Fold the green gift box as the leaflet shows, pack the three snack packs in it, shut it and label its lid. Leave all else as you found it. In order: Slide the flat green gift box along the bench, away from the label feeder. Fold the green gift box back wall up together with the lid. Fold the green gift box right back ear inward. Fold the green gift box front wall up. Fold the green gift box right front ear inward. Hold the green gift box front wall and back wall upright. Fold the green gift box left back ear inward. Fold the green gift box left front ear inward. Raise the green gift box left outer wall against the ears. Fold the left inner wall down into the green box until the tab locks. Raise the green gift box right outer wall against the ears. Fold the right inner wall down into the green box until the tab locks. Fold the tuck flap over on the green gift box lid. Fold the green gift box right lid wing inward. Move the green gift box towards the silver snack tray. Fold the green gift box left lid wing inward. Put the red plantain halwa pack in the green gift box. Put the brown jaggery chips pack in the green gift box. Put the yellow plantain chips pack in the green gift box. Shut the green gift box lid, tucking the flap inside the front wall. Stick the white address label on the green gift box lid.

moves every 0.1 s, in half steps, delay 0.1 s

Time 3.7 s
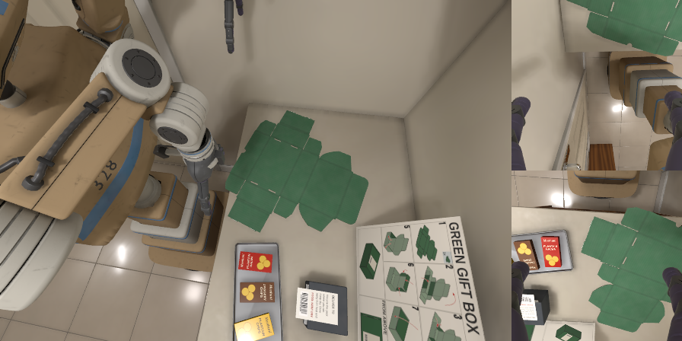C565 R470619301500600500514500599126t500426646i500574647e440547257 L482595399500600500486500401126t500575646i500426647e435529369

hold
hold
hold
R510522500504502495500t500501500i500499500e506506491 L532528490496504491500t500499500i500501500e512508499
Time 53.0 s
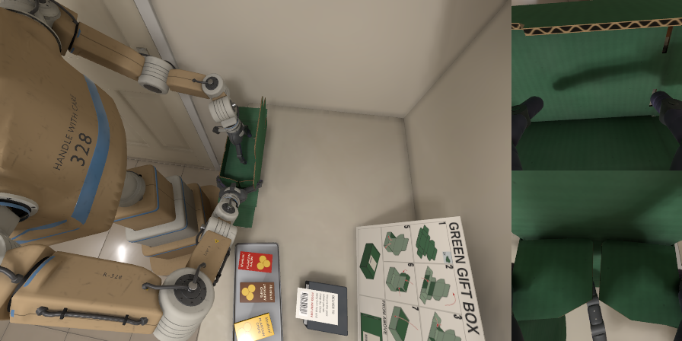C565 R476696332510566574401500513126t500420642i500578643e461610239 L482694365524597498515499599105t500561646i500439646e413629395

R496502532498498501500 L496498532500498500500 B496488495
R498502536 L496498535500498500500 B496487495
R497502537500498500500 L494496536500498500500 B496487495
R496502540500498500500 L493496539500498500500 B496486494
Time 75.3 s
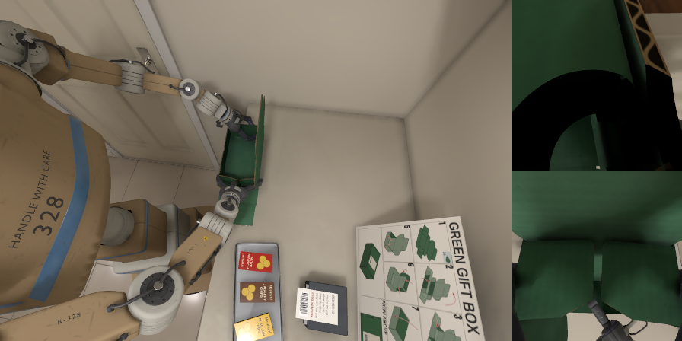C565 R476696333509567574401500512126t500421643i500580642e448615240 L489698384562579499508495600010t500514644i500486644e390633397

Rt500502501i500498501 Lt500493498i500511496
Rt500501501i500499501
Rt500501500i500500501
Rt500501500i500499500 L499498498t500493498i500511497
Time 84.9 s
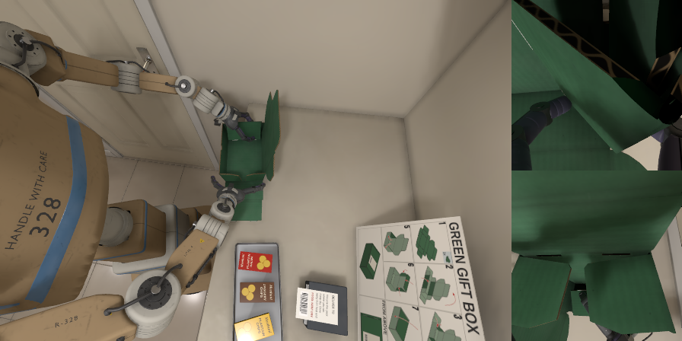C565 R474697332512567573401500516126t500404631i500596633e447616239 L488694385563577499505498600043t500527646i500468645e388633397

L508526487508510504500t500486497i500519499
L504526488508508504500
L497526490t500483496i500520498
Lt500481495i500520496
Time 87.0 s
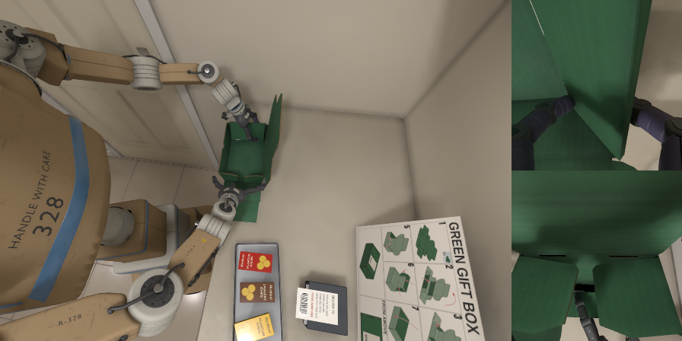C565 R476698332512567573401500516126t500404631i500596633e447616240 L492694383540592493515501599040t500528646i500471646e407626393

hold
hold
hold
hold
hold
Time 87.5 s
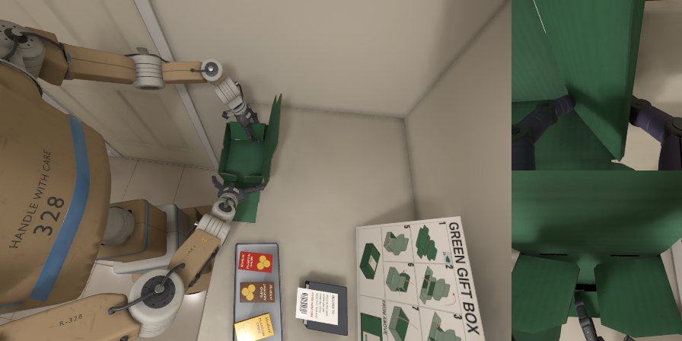C565 R475697332512567573401500516126t500404631i500596633e447616239 L492694383538592493516501599040t500528646i500472646e410624392

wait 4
L493504490
L493502483
L495500479
L498498480500502500500
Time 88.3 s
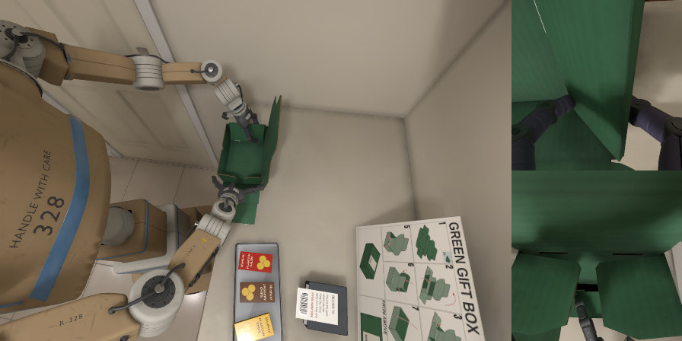C565 R475697332512567573401500516126t500404631i500596633e447616239 L492694381537593493516501599040t500528646i500471647e410624391

L499498481
L497496482502502499500t500483495i500526492
hold
Ri500499500 Lt500487497i500519495
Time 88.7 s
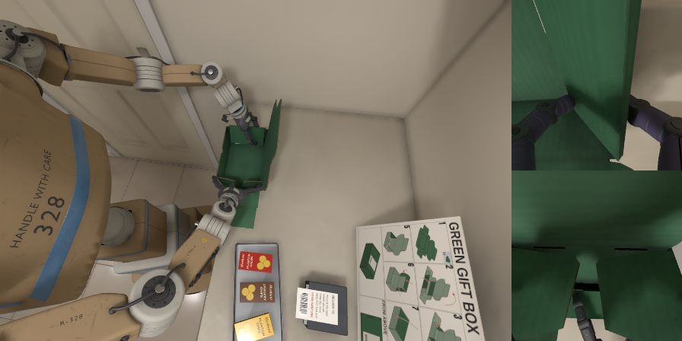C565 R475697332512567573401500516126t500404631i500596633e447616239 L492694378537592492517502598039t500527646i500471647e410625390

R498496501t500503503i500494504 Lt500496499i500506499
R501496504500498500500t500507505i500489507 Lt500501500i500499500
Rt500510506i500485508
Rt500511506i500485508
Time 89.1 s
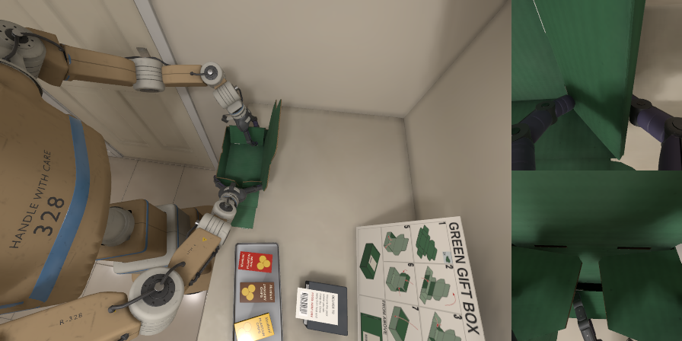C565 R476697332512567573401500516126t500406633i500590637e447616240 L492693378537592492517501598042t500530647i500471647e410625390

R496494498t500513507i500485506
R495492496i500490504 Lt500497499
R495490496t500510506i500492503 Lt500496499i500502500
R497490495t500516510i500484508 Lt500492498i500508498
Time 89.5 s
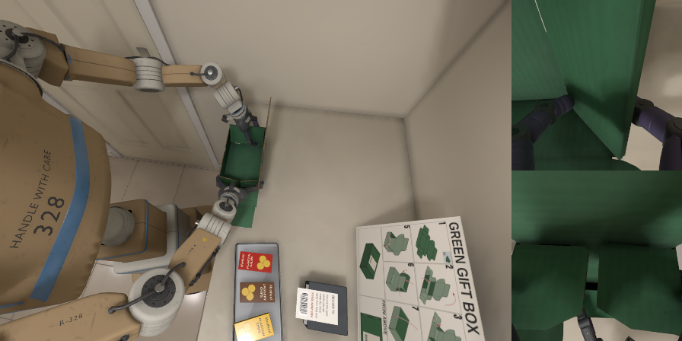C565 R476697332512567573401500516126t500416638i500578642e447616240 L492694378537592492517501598044t500531647i500470647e410625390

R497490495t500512508i500488507 Lt500488497i500515496
R498490497t500510506i500491506 Lt500486496i500517495
Ri500488506 Lt500490497i500508498
Rt500511505i500485506 Lt500494498i500498501
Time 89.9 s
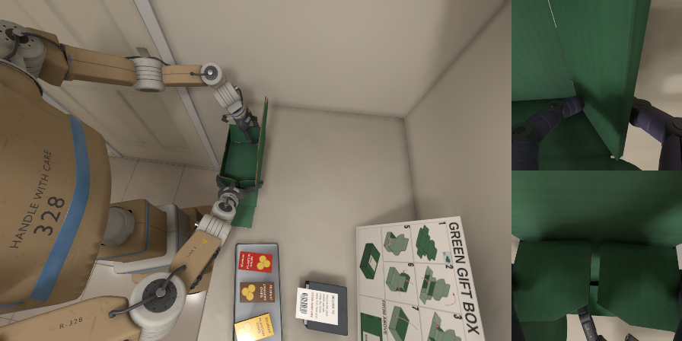C565 R476695332512567573401500516126t500418642i500581643e448615238 L492694378537592493517501599029t500527646i500482644e410625390

Rt500509504i500487505 Lt500496499i500494502
Rt500512505i500482507 Lt500497499i500493502
Rt500516506i500477508 Li500495501
Ri500476508 L498496494t500497500i500496501
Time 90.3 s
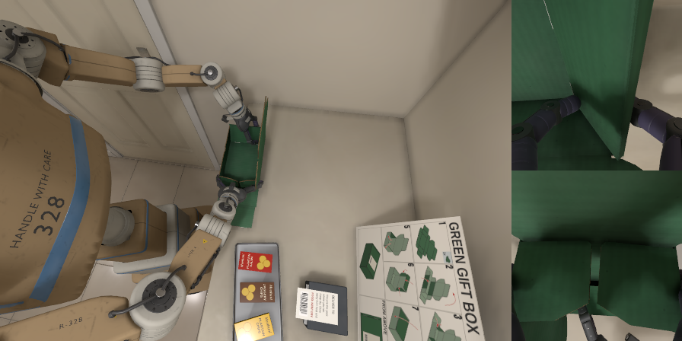C565 R476695332512567573401500516126t500418642i500580643e448615238 L492694378537592493517501598036t500529646i500476646e410625390

Lt500497500
R497498500t500515506 Li500499500
R496502498 Lt500496499i500501500
R496502498
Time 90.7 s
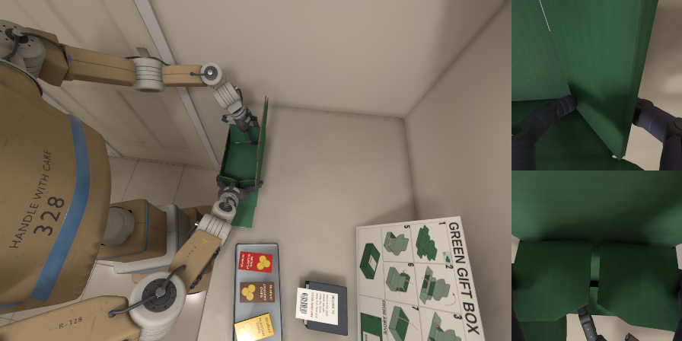C565 R476696332512567573401500516126t500418642i500579643e448615238 L492694378537592493517501598040t500530646i500473646e410625390

R497500500 Lt500495499i500503499
hold
hold
L496500498498498494500t500493498i500503499
L494502502497498490500t500486496i500513496
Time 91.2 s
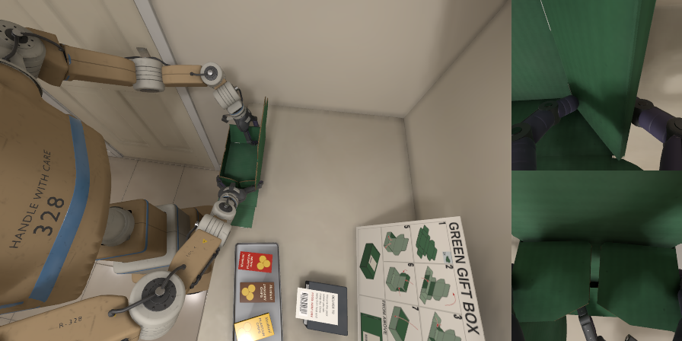C565 R476696332512567573401500516126t500418642i500579643e448615238 L492694378537592493517501598038t500530646i500475646e410625390

L492504506498496487500t500479494i500523492
L490506507498496487500t500478492i500525490
Ri500476508 L490508503498496487500t500477492i500520492
L490508503498496487500t500478492i500512496
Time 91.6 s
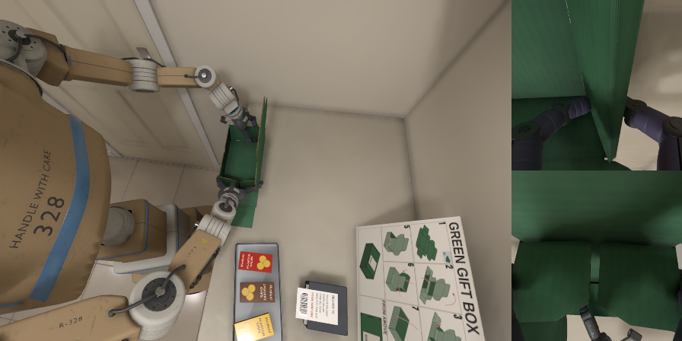C565 R476696332512567573401501516126t500418642i500579643e448615238 L491694379544589493515501599018t500522645i500488642e403628393

L488510504500498486500t500480493i500508499
L486512505501498484500i500509498
L486514508503498483500t500483493i500513495
L487514509503498483500t500484494i500517493
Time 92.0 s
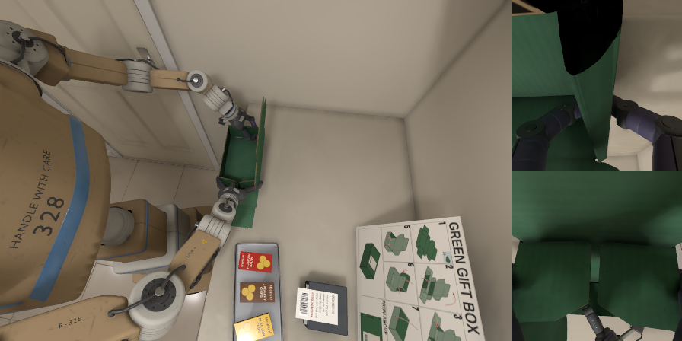C565 R476696331512567573401501515126t500418642i500579643e448615238 L491696382555583494512499599003t500513643i500493642e396631395

Li500518492
Li500519491
R500498500 Li500520490
hold
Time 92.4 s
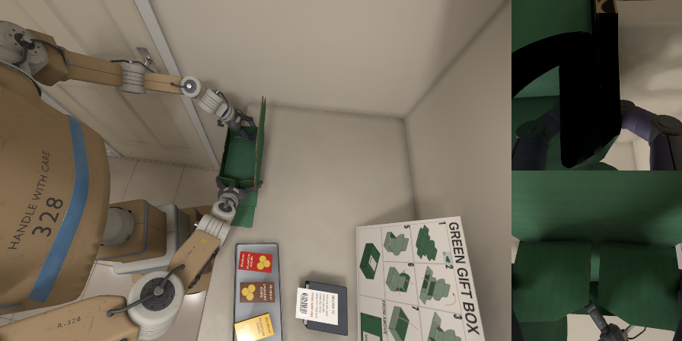C565 R475696332512567573401501515126t500418642i500579643e448615239 L490696382562578495511498599003t500511643i500491643e391633396

hold
L487514502502496489500t500488495i500517493
L480516500500494476500t500489495i500515494e448524493
L480518500499496471500t500490496i500513495e445526488
Rt500514506i500475508 L484518499497498472500t500490496i500512495
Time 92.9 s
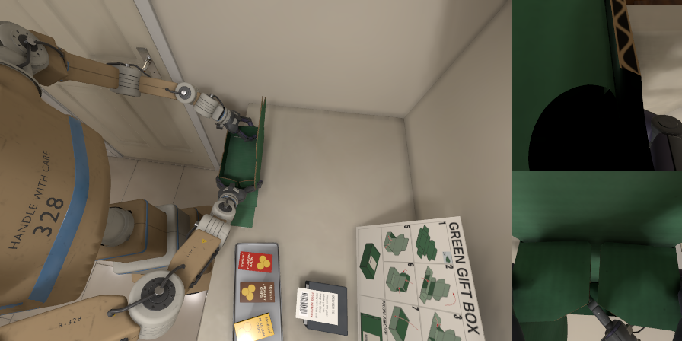C565 R475696332512567573401501515126t500418642i500579643e448615239 L489697383570571496509497600003t500511644i500491643e386635396

L487520499499498474500t500491496i500511495
L487524499499498478500
L490528500
L492524503t500490496
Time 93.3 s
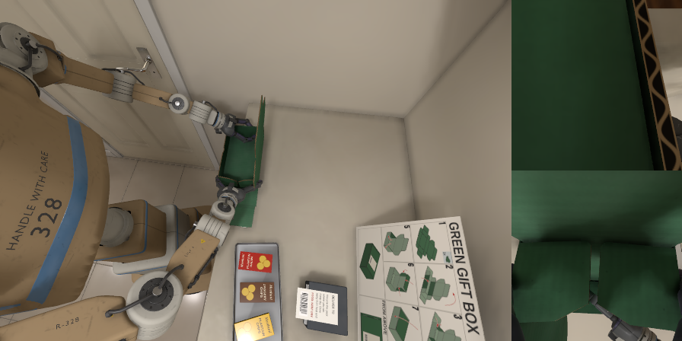C565 R475696332512567574401502515126t500418642i500578643e448615239 L489697382580560498505495600004t500514645i500493643e379638394

L492514503496504505500i500509496
L492502503497506517500
L497496502499506516500i500508496
L497494502500504510500t500488496i500510496
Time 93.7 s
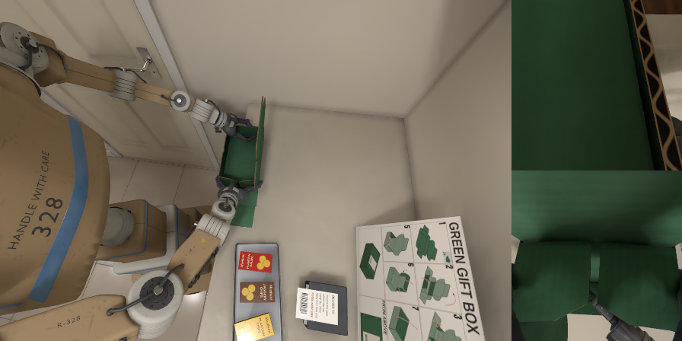C565 R475696332512567573401501515126t500418642i500578643e448616239 L489698382573568499506495600004t500514645i500493643e381637394

L494494499499502508500
L496494498500502507500t500491497i500509497
L496494498500502507500t500497499i500503499
Ri500474508 L496494498500500507500t500500499i500500499
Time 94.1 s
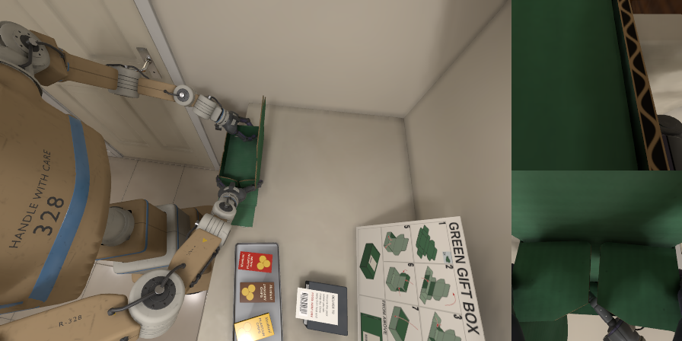C565 R475696332511567573401501514126t500418642i500578643e448615239 L488698383569572498508496600004t500513646i500492644e384636396

Lt500502499i500498499
Lt500504499i500497499
Lt500511500i500488501
Lt500511501i500484502
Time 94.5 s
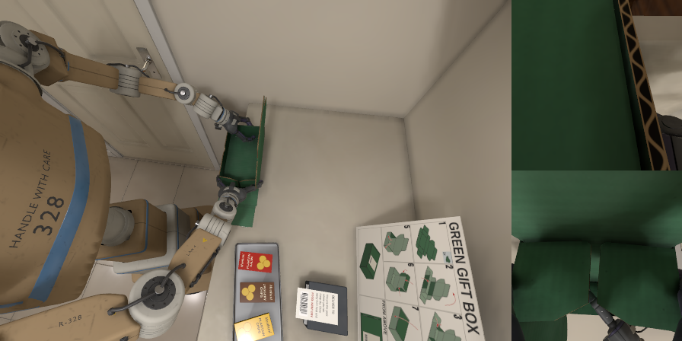C565 R476696332511567573401500515126t500418642i500578643e448615239 L488697383567574498508496600012t500517645i500488644e385635396

Lt500507501i500484503
Li500487502
Rt500513506 Li500496501
Li500502500
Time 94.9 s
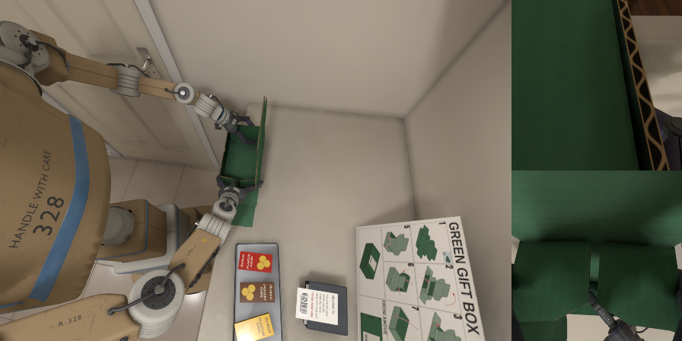C565 R476696332512567573401500515126t500418642i500578644e448615239 L488697383567574498508496600040t500526646i500470647e385635396

Li500504500
Li500505500
hold
Li500504500
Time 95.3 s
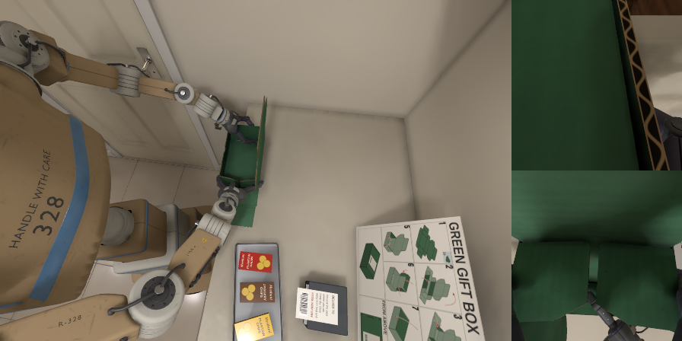C565 R476696332512567573401501515126t500416641i500577644e448615239 L488697383567574498508496600037t500527646i500472647e385635396

L499496498
Li500504499
hold
L500498497
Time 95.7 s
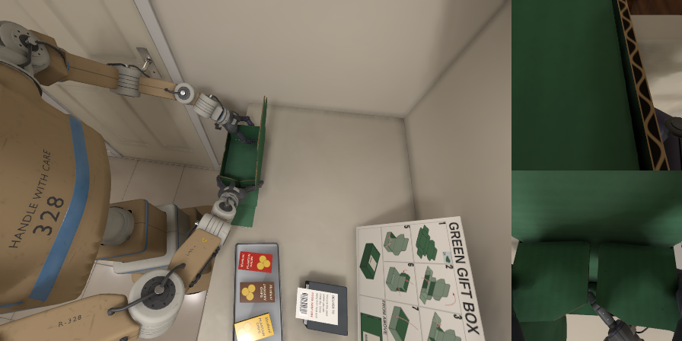C565 R476696332512567573401501515126t500416641i500577644e448615239 L488697383567574498508496600036t500527646i500474647e385635396

hold
L499496498
hold
hold
Rt500517507i500473508 L500498500t500498499i500504499
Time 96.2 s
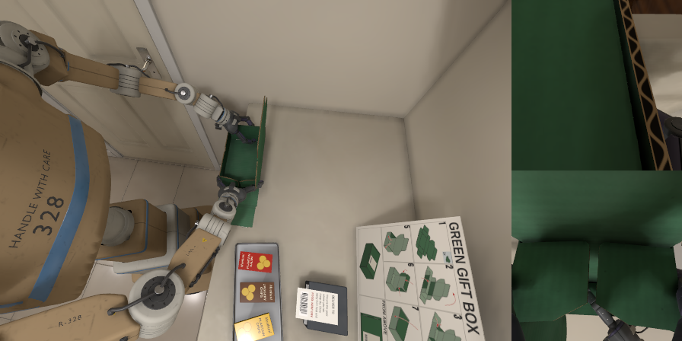C565 R476696332512567573401501515126t500416641i500577644e448615239 L488697383567574498508496600035t500527646i500475646e385635396

L501498502t500494498i500509497
L503496500t500489497i500516495
Ri500473508 L503496500500502497500
L501498502t500492498i500515495
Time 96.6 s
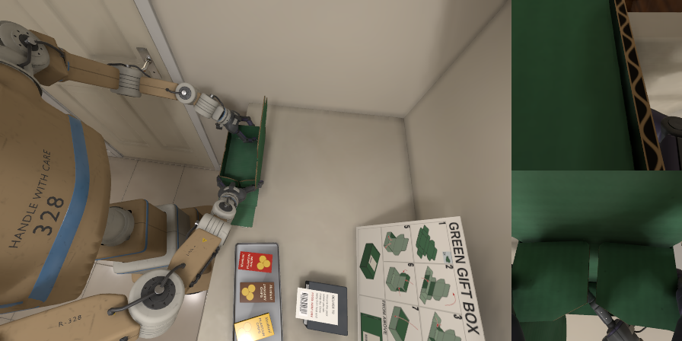C565 R476696332512567573401501515126t500416641i500576644e448615239 L489697383567574498508496600019t500518644i500483644e386635396

L500498503t500494498i500512495
Lt500491498i500515495
hold
Lt500493498i500513495
Lt500492497i500515494
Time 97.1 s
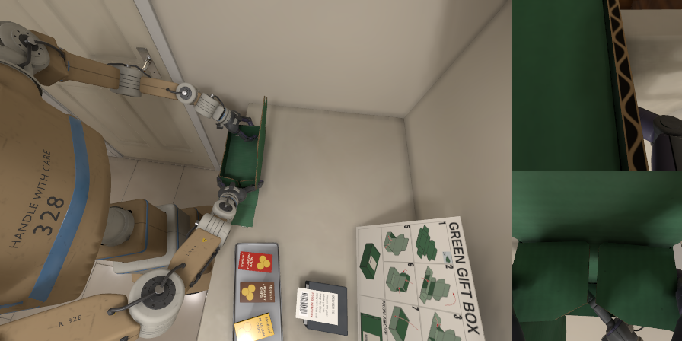C565 R476696332512567573401501515126t500416641i500576644e448615239 L490698383568573497509496600004t500511643i500490643e386635396

hold
Li500516494
Lt500492497
L502496499t500491497
R499498496501502502500 L506496498500502500500i500516493
R502498496 L509496496500504500500
R502498496500504500500 L511496495500506500500
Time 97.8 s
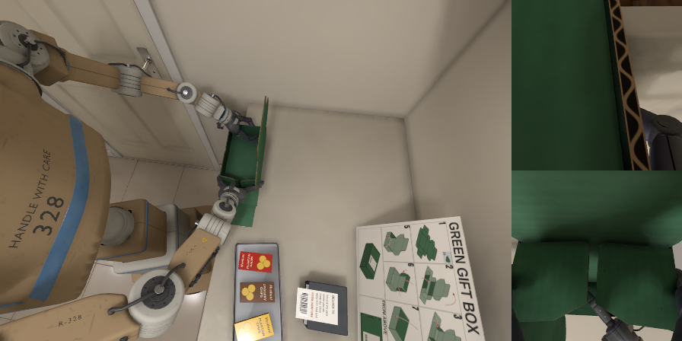C565 R476696332512567573401500516126t500416641i500576645e448615239 L490698383568573496510496599004t500511644i500490644e387635396

R502498496 L513496494500506500500
R502498496501504502500 L511496492500506500500t500490496i500518492
R500496497 L510496493502506499500
R500496497501502502500 L510496493500506497500
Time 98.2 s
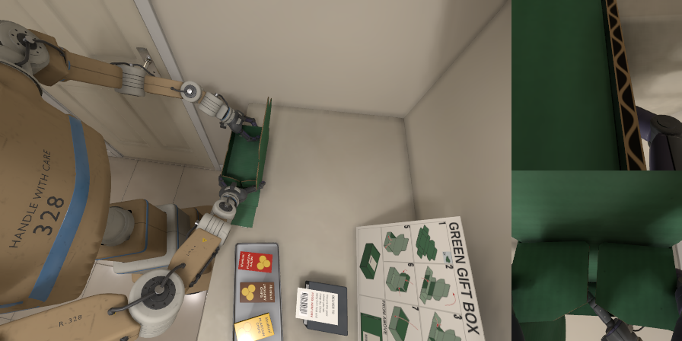C565 R477696332515567573402501519126t500416641i500576645e447616239 L493698382568573493514496599004t500511644i500491644e390634395

L505500494497504492500
L502506496496502481500
L498512497496500473500t500488495
Rt500519508i500476507 L493518497496500473500
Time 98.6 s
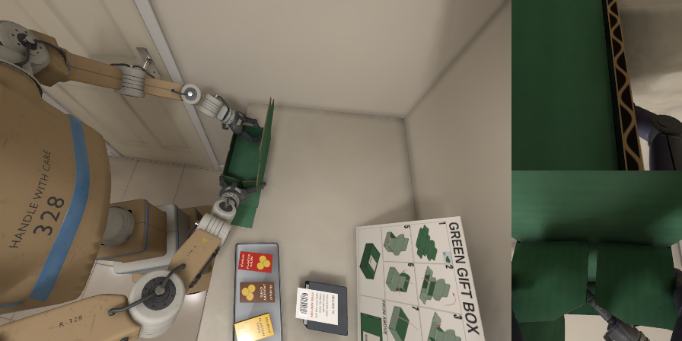C565 R478696332516567573402501520126t500415640i500575645e447616239 L495698382574567491516496599004t500512644i500491644e389635394

L494524499495500476500
hold
hold
hold
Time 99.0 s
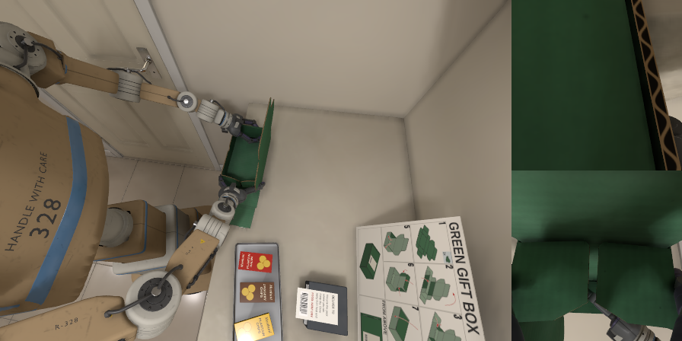C565 R477696332516567573402500521126t500416641i500576645e447616239 L495698381578562494513494599003t500513645i500493644e387637392

L496520505492508489500
hold
hold
L497508502492512503500
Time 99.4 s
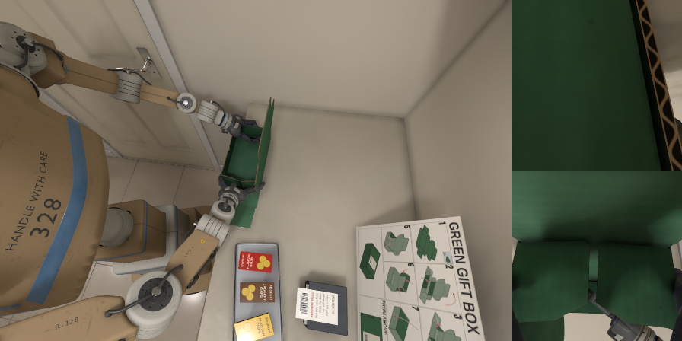C565 R477696332516567573402500521126t500416641i500576645e447616239 L495698381579561494512494599003t500513645i500493644e386637392

L497498502492516516500
L498494501492514523500
R499498498500498500500 L497494500495512523500
L493500497494510499500
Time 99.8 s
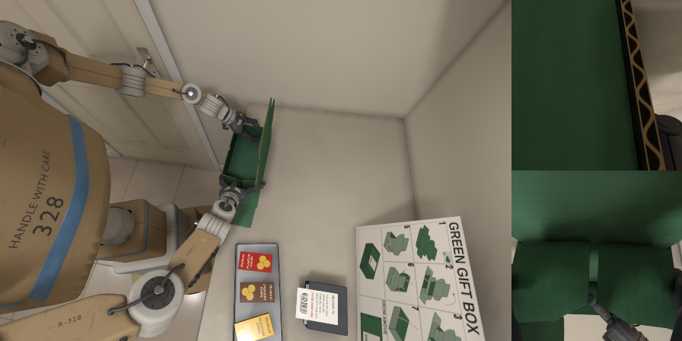C565 R478696332516567573402500521126t500416641i500576645e447616239 L495698381570571489517498599003t500514645i500493644e390634395

L492508496493506476500
L490514497492502469500
R499498498 L490524497494502470500
L490530497494502477500
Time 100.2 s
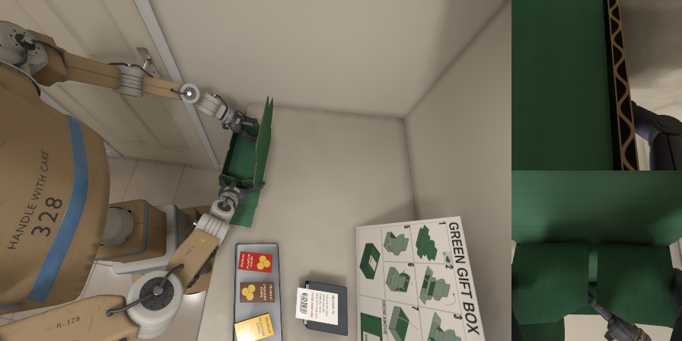C565 R477696332516567573402502520126t500416641i500575645e447616239 L495697382576564486519499598003t500513645i500493644e389634395

hold
L492534496494502485500
hold
Rt500519508i500477507
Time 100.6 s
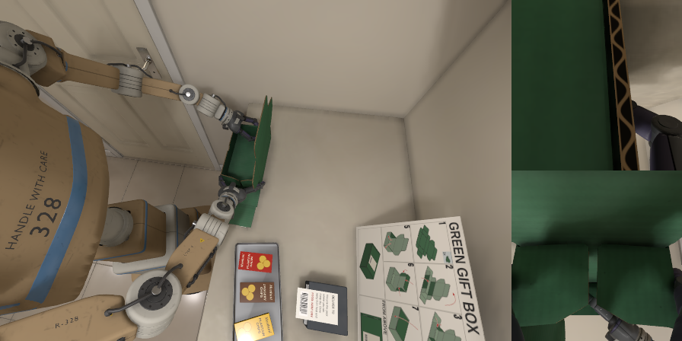C565 R477696332517567572402503520126t500416641i500575645e447616239 L495696381578561485520499598004t500514646i500494644e388635395

hold
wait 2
L492522499497500500500
L493510497501500512500
L495500496499502508500
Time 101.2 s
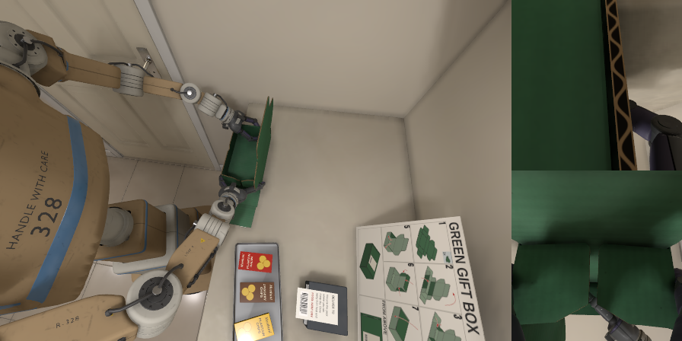C565 R477696332517567572402502521126t500417642i500577645e447616239 L495697382575565486520499598004t500514646i500494644e389634396

L495496496499502506500t500487494i500513493
L495494496499502506500t500488495i500511495
L495494496502502506500t500492496i500508496
L497496495502500506500t500497499i500503499
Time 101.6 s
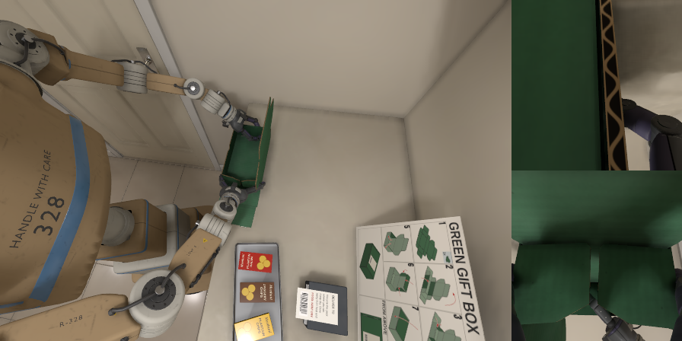C565 R478696332515567573402499520126t500418642i500577645e447616239 L495697382568572486520500598004t500514646i500493644e392632396

L499496496502500506500t500501500i500499500
L499496496501500504500t500503500i500497500
Lt500504500i500493501
Lt500512500i500483502
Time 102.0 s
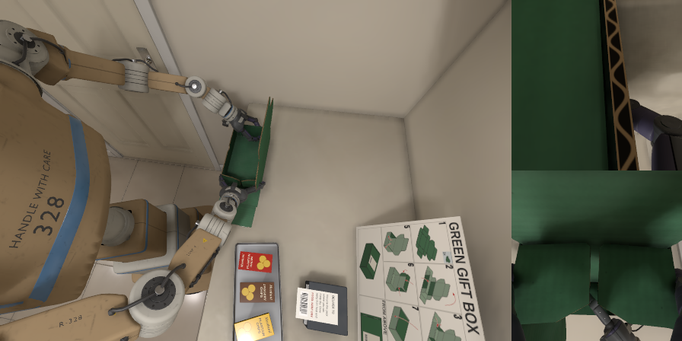C565 R478696332515567573402500520126t500418642i500577645e447616239 L495698382565574486521500598010t500518646i500491644e394632396

Lt500512500i500481502
Lt500506500i500487501
Lt500500499i500495501
Lt500498500i500501500
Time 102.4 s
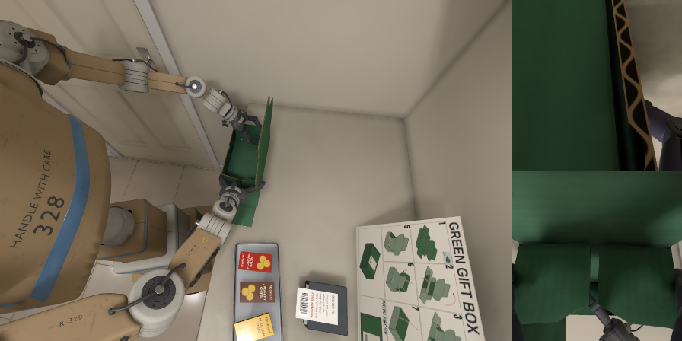C565 R478696332515567573402500520126t500418642i500577645e447616239 L495698381565574486520500598039t500528646i500473646e394632396

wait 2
Li500502500
hold
Li500502500
hold
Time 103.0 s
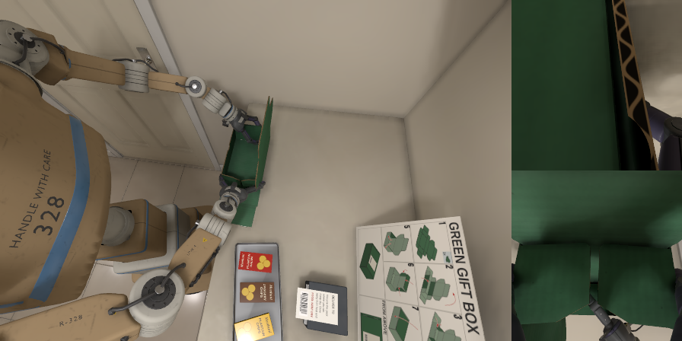C565 R478696332515567573402500520126t500418642i500577645e447616239 L495698381565574486520500598037t500527646i500473647e394632396

L498496501501500502500t500496499i500506499
L500498503501498502500t500493498i500510497
L500498503502498503500t500492498i500512497
L498498501502498503500t500497499i500507498
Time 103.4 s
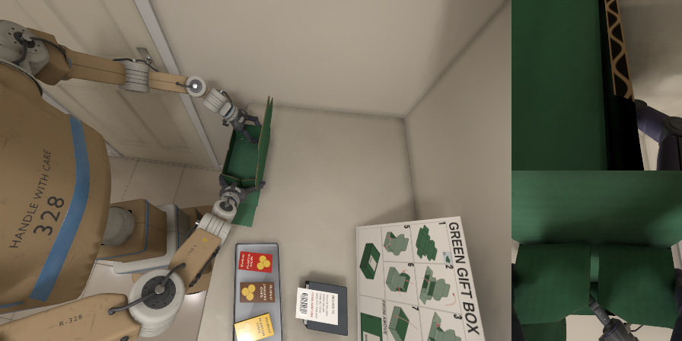C565 R478696332515567573402500520126t500418642i500577645e447616239 L495698382565575487520500598030t500523645i500477646e394631396

L500498503502496503500t500498499i500507498
Lt500498500i500506498
Ri500474507 L498498501t500495499i500509497
Lt500495499i500508498
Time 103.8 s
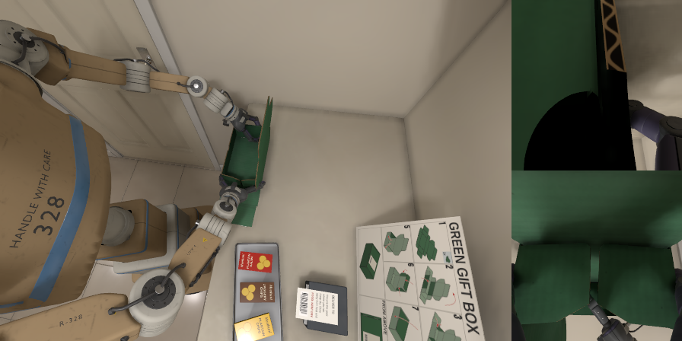C565 R478696332515567573402500520126t500418642i500577645e447616239 L495698383564576489518499598018t500518644i500483644e395631396

Lt500498500i500505499
Lt500498500i500505499
Li500505499
Lt500496499i500507498
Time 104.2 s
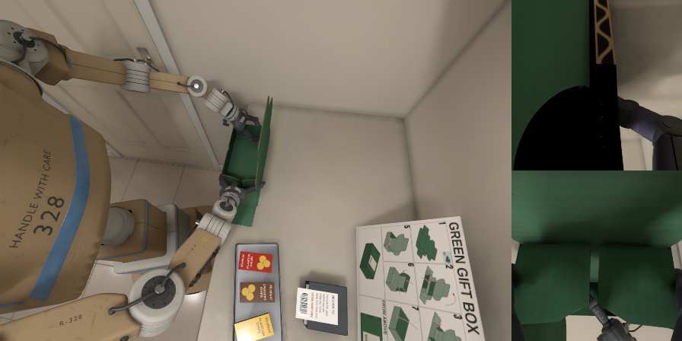C565 R478696332515567573402500520126t500418642i500577645e447616239 L495698383564576489518499598011t500514643i500486644e395631396

Li500508498
Lt500496500
hold
Lt500496499i500507498
Lt500495499i500508498
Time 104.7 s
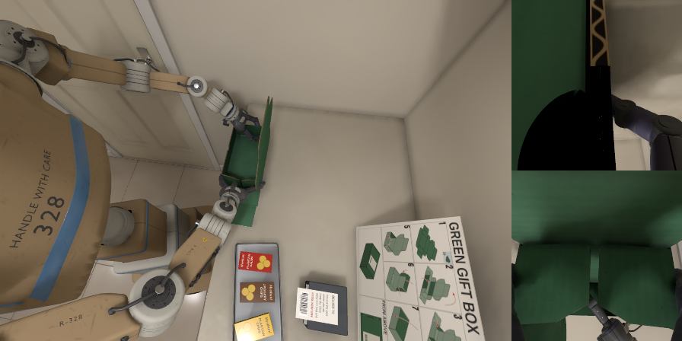C565 R478696332515567573402500520126t500418642i500577644e447616239 L495698383564576489518499598005t500511644i500489645e395631396

hold
Li500509497
L498498497499500496500t500494498i500510496
L498504497498500484500
L496508498495500476500
L494510499497500478500
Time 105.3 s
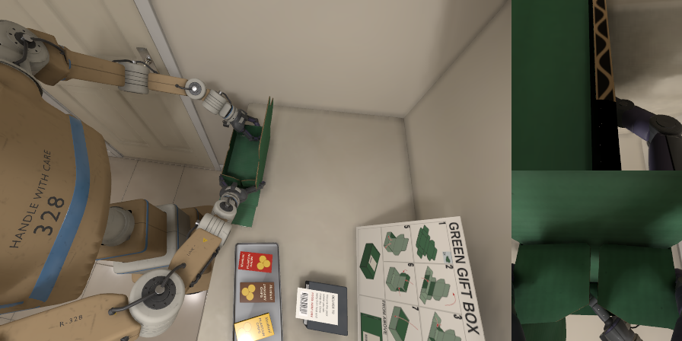C565 R478696332515567573402500520126t500418642i500577645e447616239 L495699383569571488518499598004t500511645i500490645e393632396

L494514499498500484500
L494516499499500488500
hold
hold
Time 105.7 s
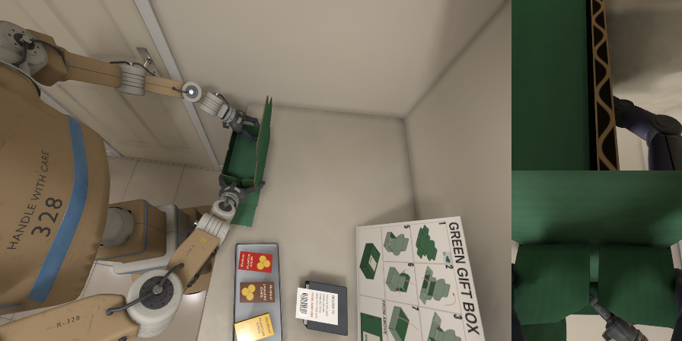C565 R477696332516567573402501520126t500418642i500577645e447616240 L495698383573568488518498598004t500510644i500489645e391633396

Lt500497499i500505498
Lt500501500i500501500
Lt500502500i500498500
Lt500504500i500496500
Lt500506500i500494500
